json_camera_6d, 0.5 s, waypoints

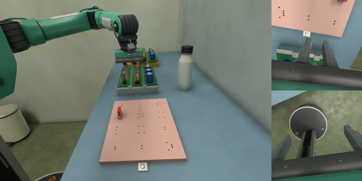R -314 21 214, 7 88 47, -18 47 -86, 110. L -19 -59 640, 7 88 47, -100 6 4, 24. Base. Camera 380, -7 -88 -47
{"right": {"position": [-0.314, 0.021, 0.214], "rotation": [0.981, 0.026, -0.190, -0.180, 0.470, -0.864], "gripper": 0.110}, "left": {"position": [-0.019, -0.059, 0.640], "rotation": [-0.010, 0.474, -0.881, -0.997, 0.061, 0.044], "gripper": 0.024}, "base": [0.000, 0.000, 0.000]}

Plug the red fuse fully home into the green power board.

{"right": {"position": [-0.314, 0.021, 0.213], "rotation": [0.981, 0.025, -0.190, -0.180, 0.470, -0.864], "gripper": 0.110}, "left": {"position": [-0.069, 0.047, 0.586], "rotation": [-0.010, 0.471, -0.882, -0.997, 0.060, 0.044], "gripper": 0.024}, "base": [0.000, 0.000, 0.000]}
